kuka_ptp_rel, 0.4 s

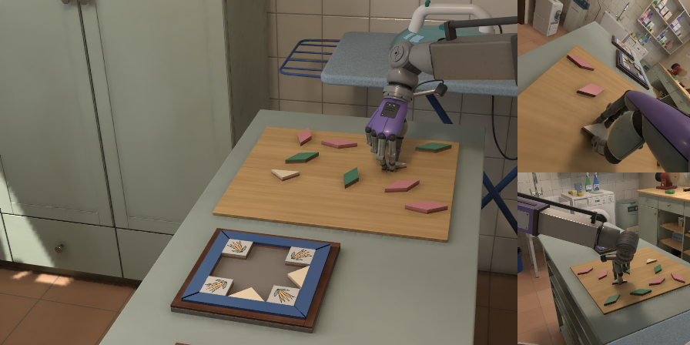R joints 30 74 186 34 -90 -116, 608 -206 23, 0 0 -100, 15 99 0, 21, tips 15 28 121, 24 63 123, 6 65 122, -8 30 72, -16 30 63. Torso joints 706. Base. Camera 286 1260 814, 35 -80 -48, -92 -38 -4

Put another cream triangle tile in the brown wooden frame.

PTP_REL {A1 -0.07, A2 0.56, A3 -2.2, A4 0.02, A5 -0.43, A6 0.37}
GRIP(6.5)
SET_ring({ring_x 0.3, ring_y -1.5, ring_z -4.9})
SET_little({little_x -1.0, little_y -0.4, little_z -3.9})
